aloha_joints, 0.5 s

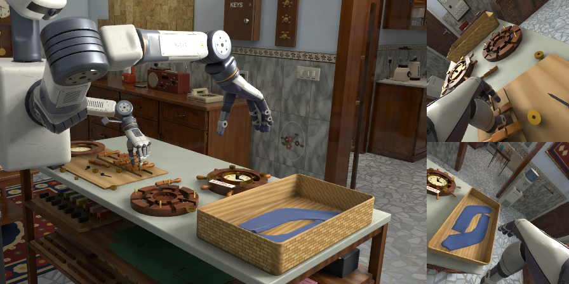R joints 27 119 -17 116 107 -54 18, 435 -449 353, 0 0 -100, 100 0 0, 96, tips 15 -12 123, 21 106 124, 4 106 125, -13 107 122, -28 104 102. L joints 49 64 -60 92 106 -63 -65, 501 306 48, 0 0 -100, -20 98 0, 14, tips 15 -26 124, 16 -67 125, 6 -43 74, -10 -40 66, -22 -39 59. Torso joints 712. Base. Camera -231 -1323 599, 54 80 -25, 83 -55 3
[0.850, 1.121, -1.055, 1.604, 1.855, -1.099, -1.126, 0.15, 0.015, -0.026, 0.124, 0.016, -0.067, 0.125, 0.006, -0.043, 0.074, -0.010, -0.040, 0.066, -0.022, -0.039, 0.059, 0.464, 2.075, -0.304, 2.018, 1.873, -0.934, 0.318, 1.00, 0.015, -0.012, 0.123, 0.021, 0.106, 0.124, 0.004, 0.106, 0.125, -0.013, 0.107, 0.122, -0.028, 0.104, 0.102, 0.712, 0.000, 0.000, 0.000]

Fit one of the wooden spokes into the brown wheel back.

[0.824, 1.106, -1.059, 1.580, 1.848, -1.075, -1.153, 0.05, 0.015, -0.033, 0.124, 0.016, -0.062, 0.125, 0.006, -0.044, 0.074, -0.010, -0.041, 0.066, -0.021, -0.039, 0.059, 0.464, 2.075, -0.304, 2.018, 1.873, -0.934, 0.318, 1.00, 0.015, -0.012, 0.123, 0.021, 0.106, 0.124, 0.004, 0.106, 0.125, -0.013, 0.107, 0.122, -0.028, 0.104, 0.102, 0.712, 0.000, 0.000, 0.000]
